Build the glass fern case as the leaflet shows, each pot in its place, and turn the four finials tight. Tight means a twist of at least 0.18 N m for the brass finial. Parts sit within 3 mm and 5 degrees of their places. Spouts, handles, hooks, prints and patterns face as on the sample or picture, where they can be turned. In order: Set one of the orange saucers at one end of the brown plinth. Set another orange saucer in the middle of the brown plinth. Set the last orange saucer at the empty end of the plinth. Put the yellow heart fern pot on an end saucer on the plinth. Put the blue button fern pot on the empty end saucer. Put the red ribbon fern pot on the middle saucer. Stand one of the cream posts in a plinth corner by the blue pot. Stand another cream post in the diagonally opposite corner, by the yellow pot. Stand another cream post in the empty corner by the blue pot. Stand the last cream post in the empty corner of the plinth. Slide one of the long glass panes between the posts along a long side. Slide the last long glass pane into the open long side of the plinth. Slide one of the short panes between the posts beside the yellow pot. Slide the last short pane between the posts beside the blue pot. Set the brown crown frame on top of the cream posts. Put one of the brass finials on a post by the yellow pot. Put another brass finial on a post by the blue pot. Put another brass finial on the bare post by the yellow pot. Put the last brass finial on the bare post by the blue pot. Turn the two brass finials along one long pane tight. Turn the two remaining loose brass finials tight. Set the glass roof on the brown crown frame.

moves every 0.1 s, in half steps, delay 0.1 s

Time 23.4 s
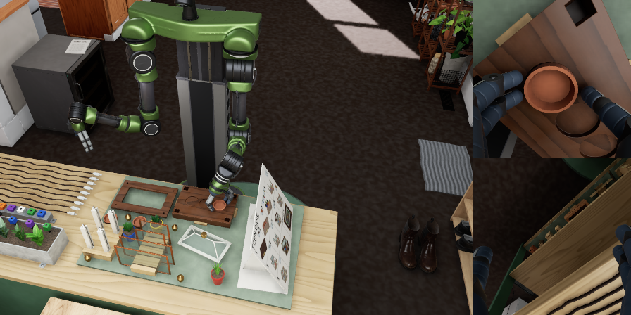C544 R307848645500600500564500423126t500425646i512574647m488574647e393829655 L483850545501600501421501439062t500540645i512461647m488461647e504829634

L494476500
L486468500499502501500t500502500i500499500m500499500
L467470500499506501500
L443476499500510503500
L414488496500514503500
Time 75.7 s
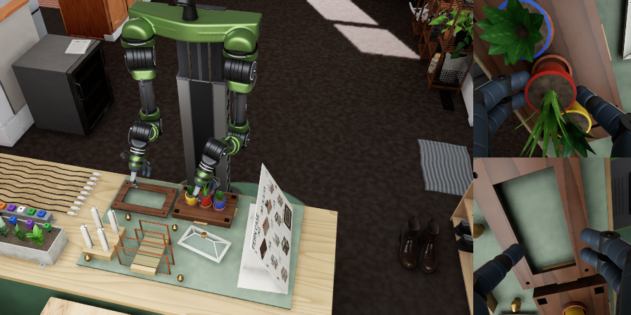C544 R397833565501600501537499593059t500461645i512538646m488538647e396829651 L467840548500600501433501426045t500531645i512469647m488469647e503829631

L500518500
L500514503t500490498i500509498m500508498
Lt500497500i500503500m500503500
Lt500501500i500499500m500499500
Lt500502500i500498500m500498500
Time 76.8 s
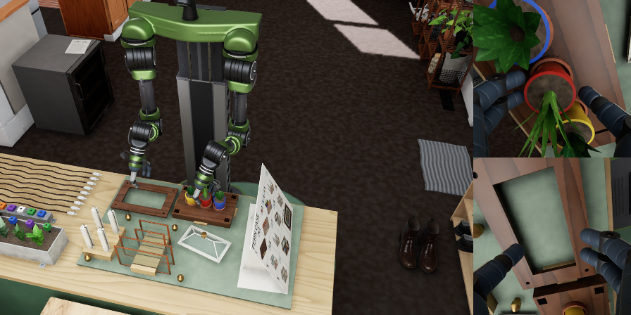C544 R397833565501600501537499593059t500461645i512538646m488538647e396829651 L467842548500600501433501426059t500539645i512462647m488462647e504829633

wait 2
R494498492499504501500t500508501i500492500m500492500 L500494503
R488492478497508500500t500512501i500488500m500488500 L500484503
R476482455497516500500t500512500i500488500m500488500 L500466503
R464472433497522497500t500502500i500498500m500498500 L501450501
R452460411497530497500t500506498i500495499m500495499 L506430500497496500500
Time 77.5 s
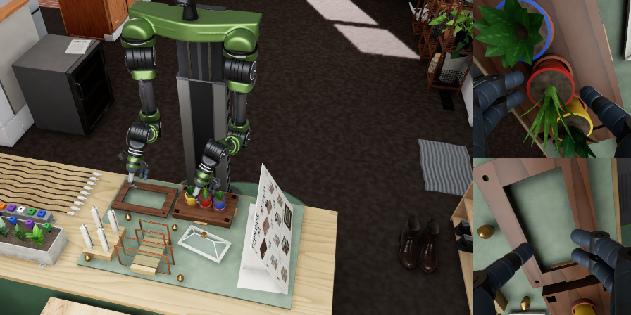C544 R394831559501600500544500590037t500473646i512527647m488527647e397828644 L467838548500600501432500426059t500539645i512462647m488462647e503829630

R444454396494534497500t500501500i500499500m500499500 L511416497494494503500
R440448389494538497500t500506499i500495499m500495499 L527404489490490505500
R438446384496540499500t500502500i500498500m500497500 L542400482487488505500
R438444384496542499500t500503500i500498500 L563398468485486505500
R437444383497542500500t500507498i500494499m500494499 L578400458482486505500
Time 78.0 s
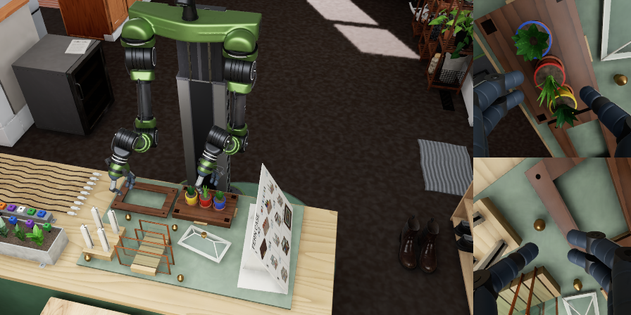C544 R383822539503600497563500577030t500477645i512524646m488523646e395823624 L472821546498600495437495423059t500539645i512462647m488462647e501828623

R436448385497544500500t500501500i500499500m500499500 L592402449482486505500
R431452386500546500500t500498501i500500501 L602406447482484505500
R427466390501548501500m500502501 L606408449482486505500
R425480396503548503500 L610410453482486505500
R426498400503548503500 L613414458483486503500
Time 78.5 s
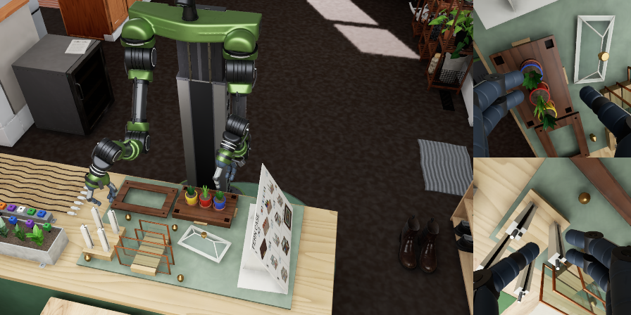C544 R369812515502600497584500554028t500477645i512522647m488522646e390809599 L491801535495598482445482418059t500539645i512462647m488462647e503825607

R429514406503548503500 L619420464485488505500
R439524413502546504500 L625432466489490503500
R451528424503542506500 L632448470490492502500
R467524442502532504500 L636474475496494502500
R480520460502522504500 L638500482501496499500
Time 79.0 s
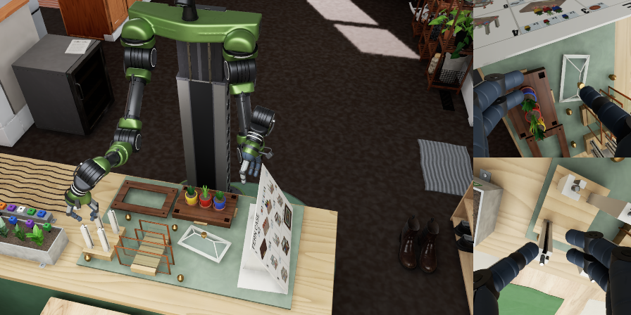C544 R356815497500600500597500524028t500477645i512523647m488522647e385793583 L515787527493596473452473416059t500539645i512462647m488462647e516818592

R489512479 L633532490506496497500
L624558499510498495500
L613584505513498495500
L604600510517498494500
L595614513518496495500
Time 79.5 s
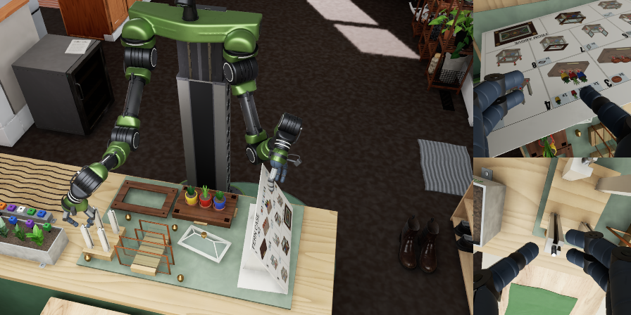C544 R355817493498600500598502517028t500477645i512523647m488522647e385786578 L541795525495597478453478414059t500539645i512462647m488462647e527817594

L591620514521496495500
L587624516521496495500
L583622517521496495500
L574614517518496495500
L566602515517496497500
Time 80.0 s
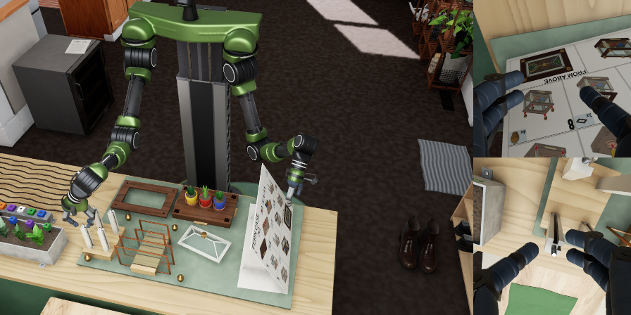C544 R355817493498600500598502518028t500477645i512523647m488522647e385786578 L561822528498600494456494411059t500539645i512462647m488462647e528820603

L550578511511496497500
L534556510508498497500
L519532506
hold
hold
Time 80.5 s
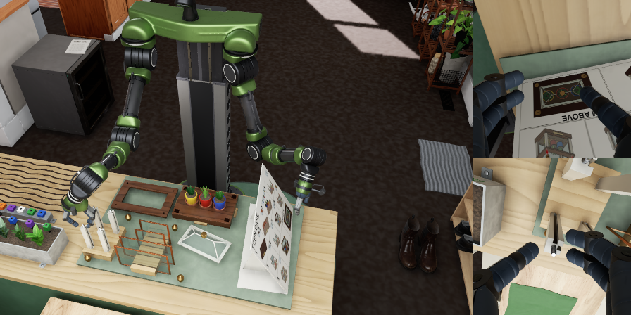C544 R355817493498600500598502518028t500477645i512523647m488522647e385786578 L568833529500600500457500410059t500539645i512462647m488462647e528821604

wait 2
R499508501
R497516503
R497532503499502499500
R499546504
R499562504
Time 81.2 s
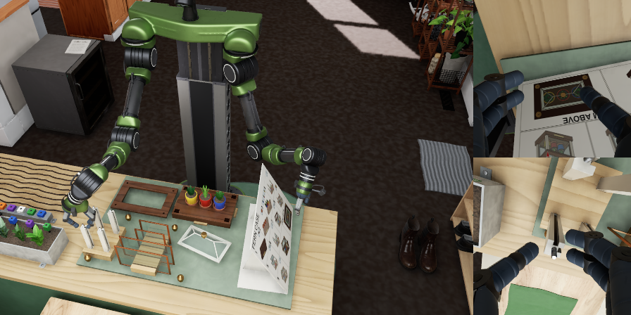C544 R355820492498600500599502517028t500477645i512523647m488522647e385787579 L569833529500600500457500410059t500539645i512462647m488462647e528821604

R499574504
R497578503
R499576504
R499566504
R500554503
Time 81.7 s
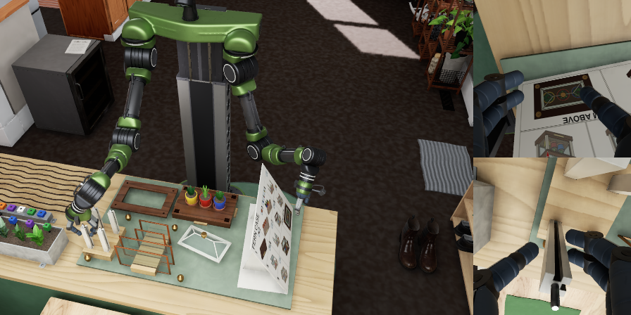C544 R355834493499600500599501517028t500477645i512523647m488522647e385791581 L569833529500600500457500410059t500539645i512462647m488462647e528821604

R499536501
R499522501
R499512501
hold
hold
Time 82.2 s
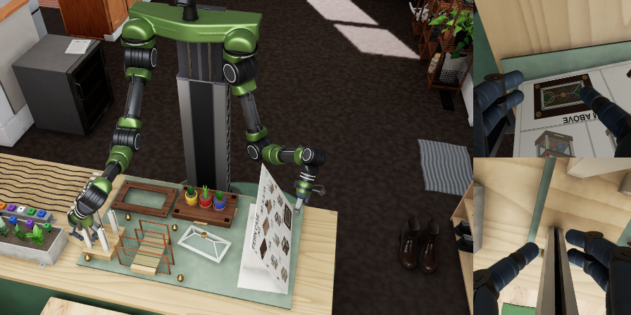C544 R355840493499600500599501517028t500477645i512523647m488522647e385791582 L569833529500600500457500410059t500539645i512462647m488462647e528821604

Rt500504500i500495500m500495500
Rt500511500i500488500m500488500
Rt500504499i500497499m500497499
Rt500502500i500497500m500497500
Rt500501500i500498499m500498499
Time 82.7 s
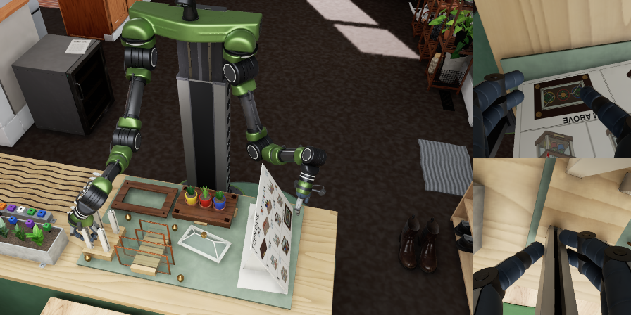C544 R355840493499600499599501517015t500484645i512515647m488517647e385791581 L569833529500600500457500410059t500539645i512462647m488462647e528821604

Rt500506499i500494499m500494499
Rt500510496i500491497m500491497
Rt500511495i500491497m500489496
Rt500510496m500489496
R499500504m500488496
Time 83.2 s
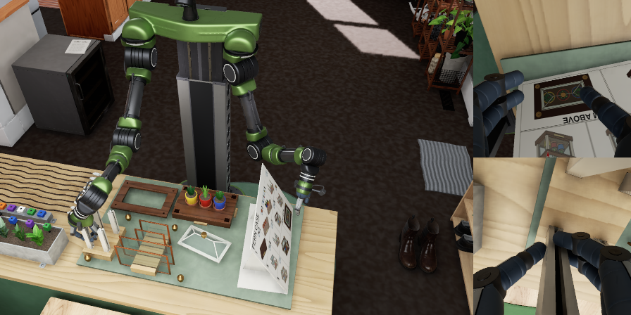C544 R355840493499600499599501517009t500486644i512508644m488516647e385791581 L569833529500600500457500410059t500539645i512462647m488462647e528821604

R499492504
R500478503
R499460501
R500446503
R500438503499500499500
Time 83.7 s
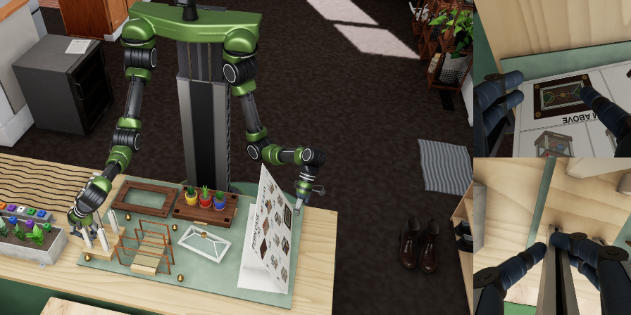C544 R355837493499600500599501517008t500487644i512506644m488516647e385791581 L569833529500600500457500410059t500539645i512462647m488462647e528821604

R501438499496504496500
R503442494494508492500
R505448491490512488500
R509450487485518483500
R515448484480522481500
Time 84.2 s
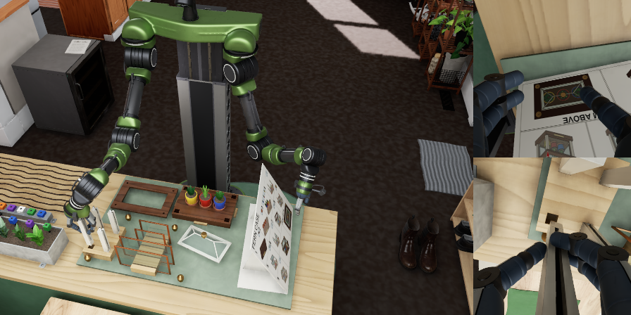C544 R355825492502600497599498513008t500487644i512506644m488516647e384789580 L569833529500600500457500410059t500539645i512462647m488462647e528821604

R518444481475526477500
R523446481475530474500i500499500m500487496
R526448484474532473500
R536454488472532471500
R542460493474532470500
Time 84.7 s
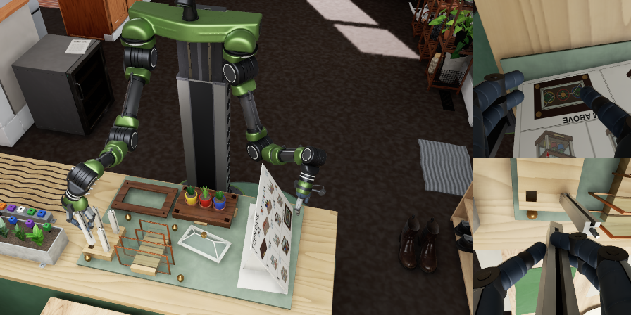C544 R361813487517596477598482495008t500486644i512507644m488516647e382787579 L569833529500600500457500410059t500539645i512462647m488462647e528821604

R552470500474532470500
R560478507475532468500
R567488516476532470500
R573496522476532470500
R576504527476534470500
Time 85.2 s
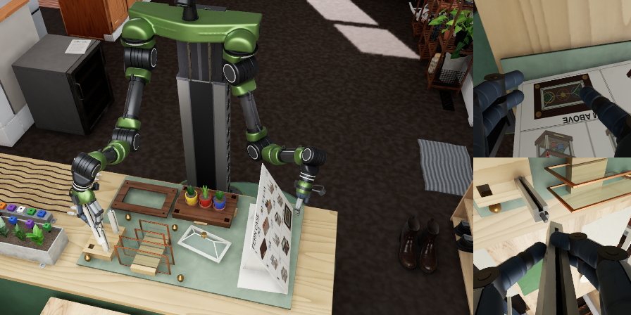C544 R371808486527586457590461480008t500486644i512507644m488516647e384793583 L569833529500600500457500410059t500539645i512462647m488462647e528821604

R582510530478534468500
R586512534479534467500
R589516537479534467500m500487494
R590516541481534468500
R593518544482534467500
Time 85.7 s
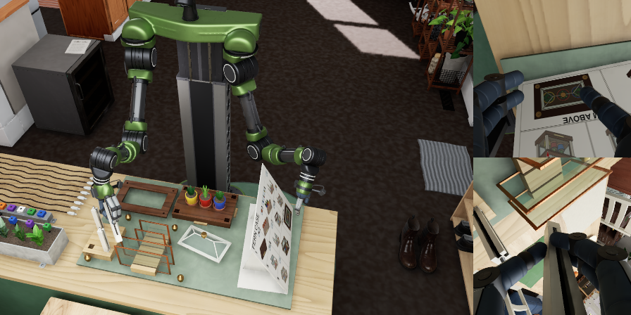C544 R388809491532571437573439468007t500487644i512506644m488516647e390805594 L569833529500600500457500410059t500539645i512462647m488462647e528821604

R595518545485534467500
R596518547488536466500
R598514548490536466500
R599512549492538465500
R599510549495538465500
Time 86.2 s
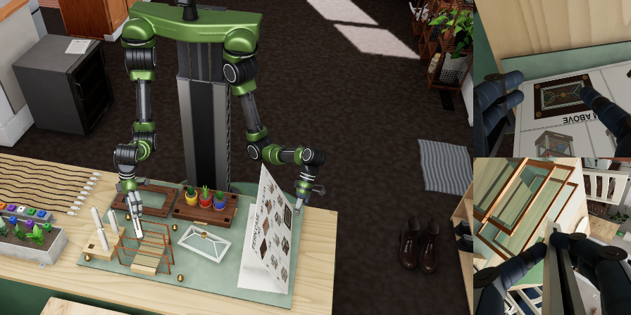C544 R408812499528557423548422460007t500487644i512506644m488516647e398815608 L569833529500600500457500410059t500539645i512462647m488462647e528821604

R598510548496538466500
R598510545500538467500
R598512545503538467500
R598514542508540469500
R595516542510540469500
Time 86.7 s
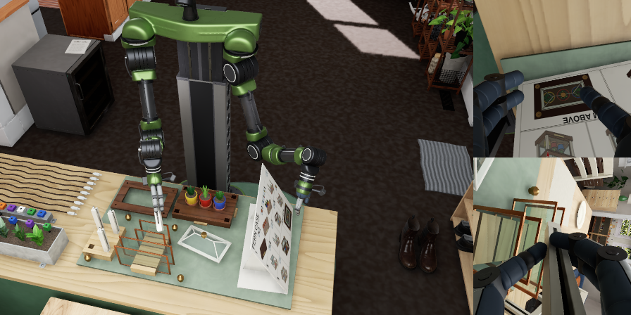C544 R428813508519550415517413453007t500487644i512506644m488516647e405820617 L569833529500600500457500410059t500539645i512462647m488462647e528821604

R596518541512540470500t500507497i500499499m500485494
R595518542515538470500
R593518541516538471500
R592516540519538471500
R590516541520538472500
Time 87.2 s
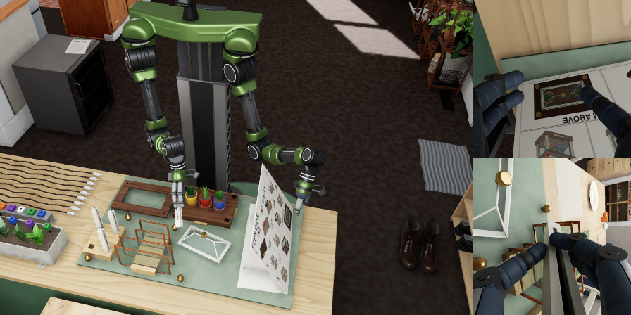C544 R449817517504555417481419445007t500487644i512506644m488516647e414820620 L569833529500600500457500410059t500539645i512462647m488462647e528821604

R589514540522538474500
R588510541523538475500
R586508543526536475500
R583504543528536477500
R582502541529536478500
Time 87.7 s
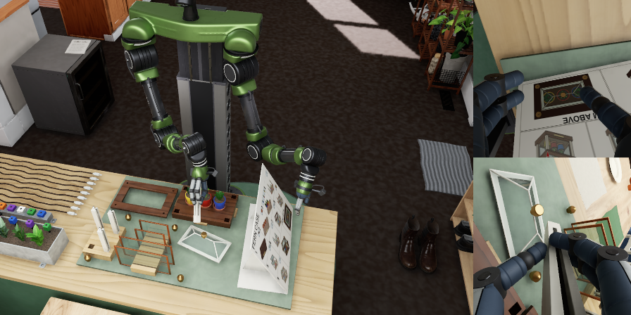C544 R467820525494568427453434442007t500487644i512506644m488516647e422816617 L569833529500600500457500410059t500539645i512462647m488462647e528821604

R580500540530536479500
R579498541530534479500
R575498543532534478500
R572498543532534478500
R566498543532534481500
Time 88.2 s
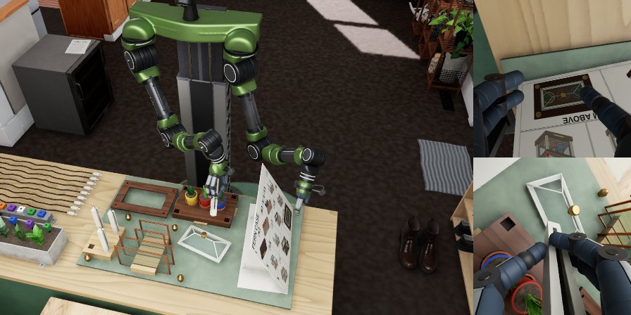C544 R482820532490582443432452444007t500487644i512506644m488516647e430811613 L569833529500600500457500410059t500539645i512462647m488462647e528821604

R562502545532534481500
R555506546532534481500
R548514548533534482500
R538520550533534482500
R528526551533534482500
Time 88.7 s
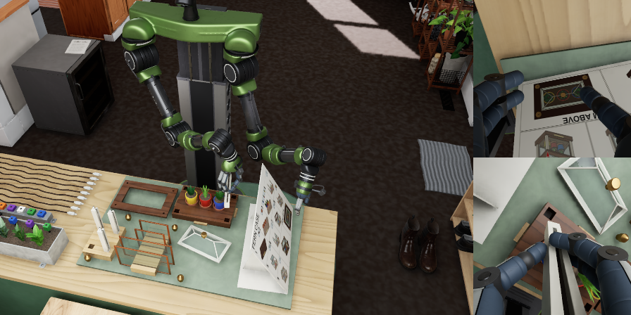C544 R495821541490593466415474454007t500487644i512506644m488516647e435807610 L569833529500600500457500410059t500539645i512462647m488462647e528821604

R517530555533536482500
R507536556533536482500
R502536554531532485500
R497532550526528486500
R497526541521522489500
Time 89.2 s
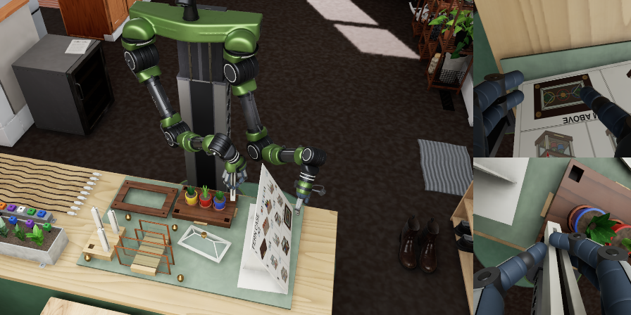C544 R499828553497600492403495475007t500487644i512506644m488516647e432810613 L569833529500600500457500410059t500539645i512462647m488462647e528821604

R497520530515516492500
Rt500507498m500484493
hold
hold
hold
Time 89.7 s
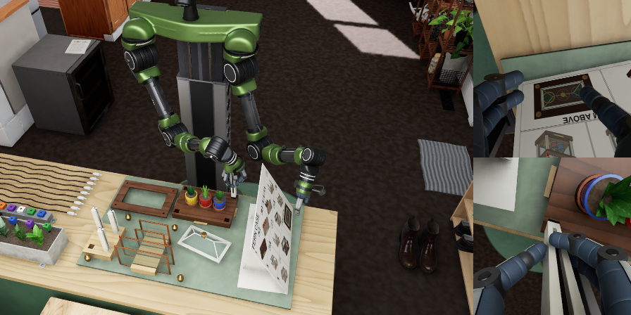C544 R499831558501600501401501483007t500487644i512506643m488516647e430812615 L569833529500600500457500410059t500539645i512462647m488462647e528821604

R497504503
R496506504i500501501
R496508504499498499500
R496508504
R497508503t500507498i500498499m500485494
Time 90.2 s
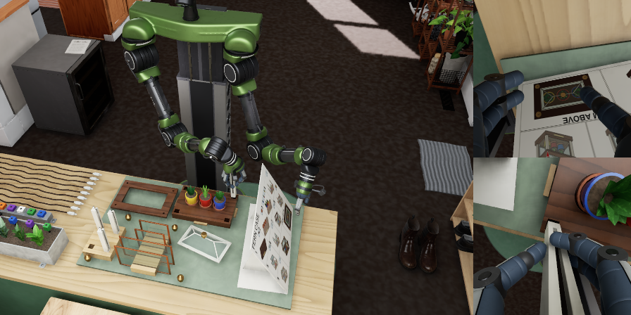C544 R498832558501600500402501483007t500487644i512507644m488516647e430813616 L569833529500600500457500410059t500539645i512462647m488462647e528821604

R499510501
R499510501
R500510503
hold
R503504503
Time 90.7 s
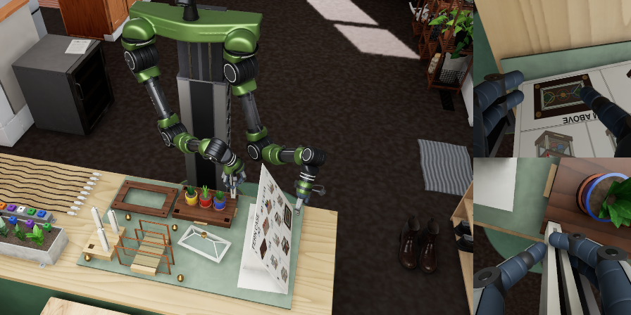C544 R498833558502600500402502482007t500486645i512505644m488516647e429813616 L569833529500600500457500410059t500539645i512462647m488462647e528821604

hold
R504504501
hold
R501510501
R500516503
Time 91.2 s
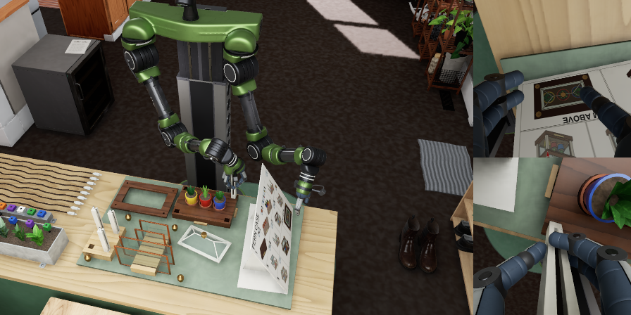C544 R499833558501600500402501483007t500487645i512505644m488516647e430813616 L569833529500600500457500410059t500539645i512462647m488462647e528821604

R500526503
R497534503
R497540503
R497544503
R500544503
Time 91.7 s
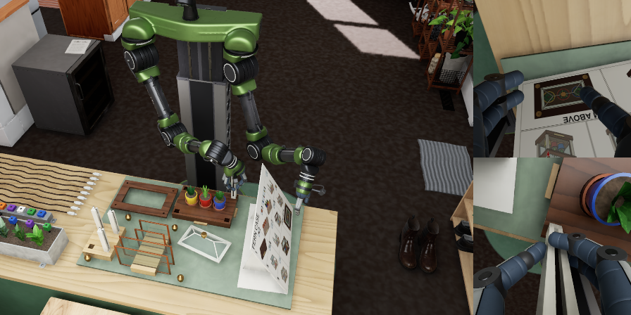C544 R499836558501600500402501483007t500487645i512505643m488516646e429813616 L568833530500600500457500410059t500539645i512462647m488462647e528821604

R499538504
R499532504
hold
hold
Rt500510496m500489497
hold
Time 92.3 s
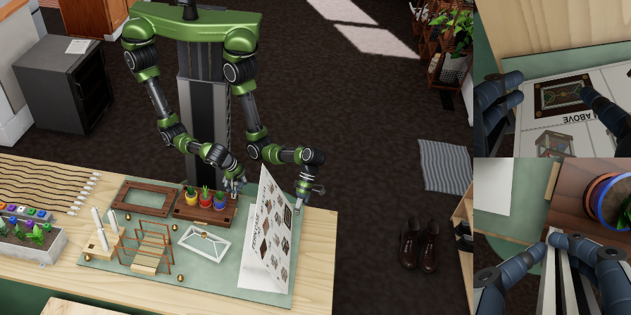C544 R499840558501600500402501483006t500487645i512505643m488516646e429814617 L568833530500600500457500410059t500539645i512462647m488462647e528821604

hold
Rt500504498m500494498
Rt500499500m500499499
Rt500498500i500502500m500501499
Rt500497500i500503500m500502499
Rt500496500i500505500m500503500
Rt500492500i500513501m500507500
Rt500492501i500513503m500508501
Ri500512503m500504501
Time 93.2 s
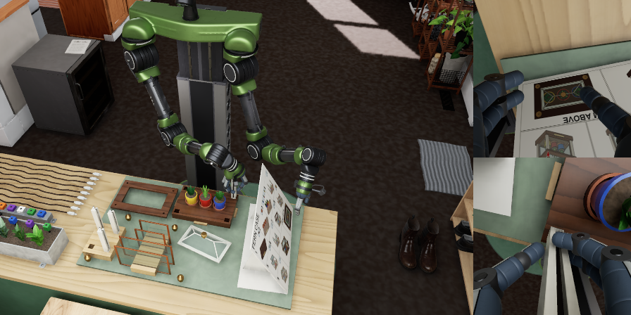C544 R500840558502600500402502483017t500482644i512511644m488521646e429814617 L569833530500600500457500410059t500539645i512462647m488462647e528821604

Rt500497501m500499500
Ri500504501
Rt500499500
R494518503
hold
R496518502
R496516502t500492500i500509500m500508500
R496512502t500491500
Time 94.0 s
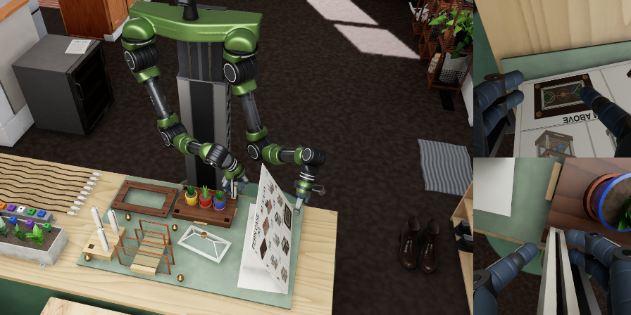C544 R500840558502600500402502483030t500476645i512523647m488523647e429814617 L569833530500600500457500410059t500539645i512462647m488462647e528821604

R494500503m500507500
R494484503
R497462503
R499438501
R497420503
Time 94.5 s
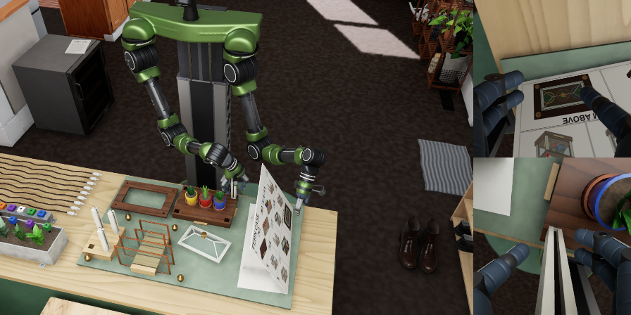C544 R499838557501600500402501483048t500467645i512532647m488531647e429814617 L569833529500600500457500410059t500539645i512462647m488462647e528821604

R499410501
R490414496500502500500
R478424485499506499500
R454444473497512497500t500505500i500495500m500495500
R429464461496516496500
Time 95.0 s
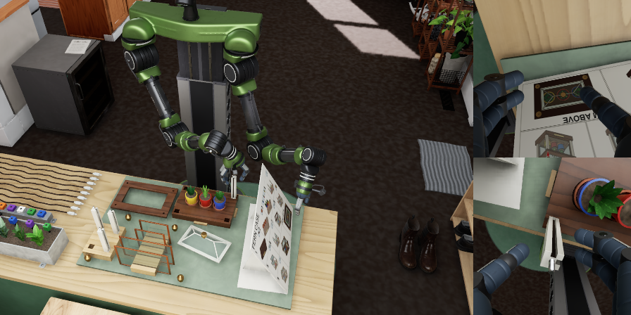C544 R498821557502600500401502483048t500467645i512532647m488532647e432810612 L569833529500600500457500410059t500539645i512462647m488462647e528821604

R404484456496520496500t500505500i500495500m500495500
R383500456494524497500t500505500i500495500m500495500
R369508459494526497500t500505500i500495500m500495500
R363512462496526499500t500503499i500498499m500498499
R360510465496524499500t500507498i500495499m500495499
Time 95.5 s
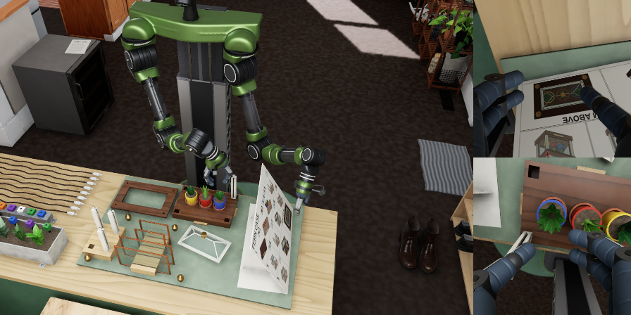C544 R479817548504600496400504497033t500474645i512524647m488524647e423813611 L569833529500600500457500410059t500539645i512462647m488462647e528821604

R360508465497524500500t500502500i500498500m500499500
R362504463497524500500t500505499i500496499m500496499
R360504462499524501500t500498501i500501501m500501501
R362500460499524501500
R360498459500524503500
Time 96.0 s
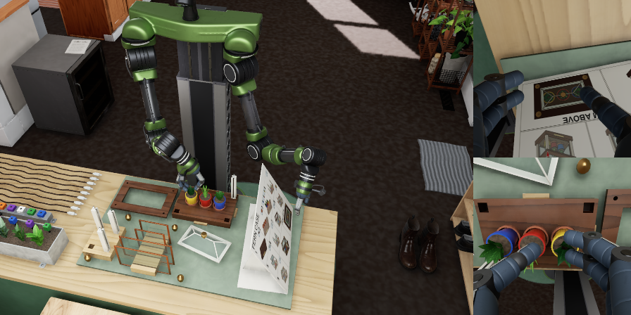C544 R452818540504600493401505514024t500479644i512521646m488521646e410817612 L569833529500600500457500410059t500539645i512462647m488462647e528821604

R361496458501524501500i500501500
R361496458501524501500
R363494456501524501500
R363492456503524503500
R363492456504524501500
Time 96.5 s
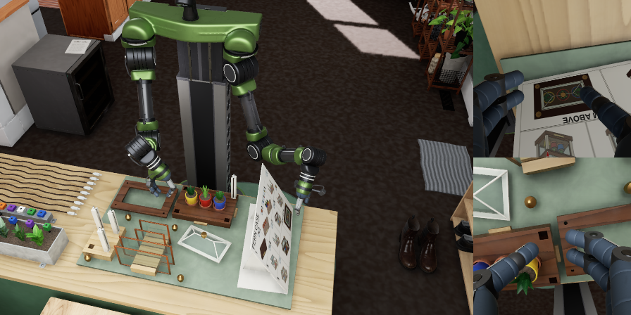C544 R421817530502600494406504532029t500477645i512522647m488522647e398815607 L569833529500600500457500410059t500539645i512462647m488462647e528821604

R361492455504524501500
R364494452504524501500
R365496448504524501500
R375500446504522501500
R387504446504520501500
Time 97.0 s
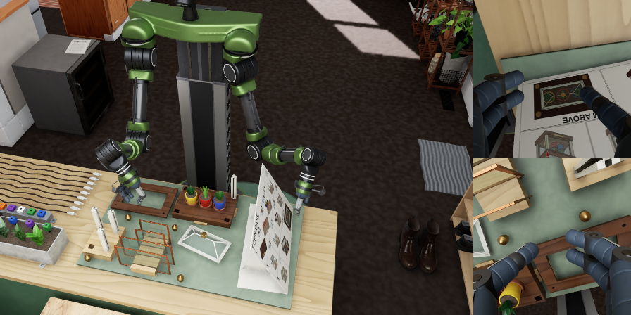C544 R394816520501600497412503548029t500477645i512523647m488522647e387809600 L569833529500600500457500410059t500539645i512462647m488462647e528821604

R409508453503516500500
R435510464501512501500
R460508476500508500500
hold
hold
